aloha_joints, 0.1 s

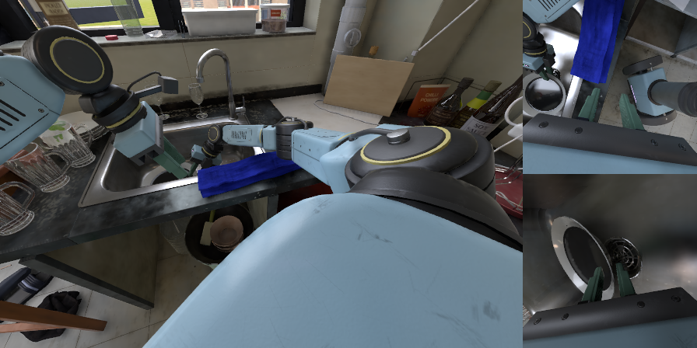R joints 54 42 -65 52 106 -51 -154, 597 -319 574, 36 51 -78, -46 -63 -63, 24. L joints 87 -11 -73 70 95 -91 -40, 377 -187 844, -18 -29 -94, -86 52 1, 36. Torso joints 73. Camera 69 -65 1106, 42 -56 -71, -80 -60 0
[1.524, -0.192, -1.275, 1.214, 1.652, -1.583, -0.699, 0.33, 0.945, 0.728, -1.137, 0.905, 1.843, -0.892, -2.693, 0.22, 0.073]

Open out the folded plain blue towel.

[1.525, -0.192, -1.275, 1.214, 1.652, -1.583, -0.698, 0.33, 0.954, 0.799, -1.130, 1.004, 1.831, -0.913, -2.638, 0.22, 0.073]
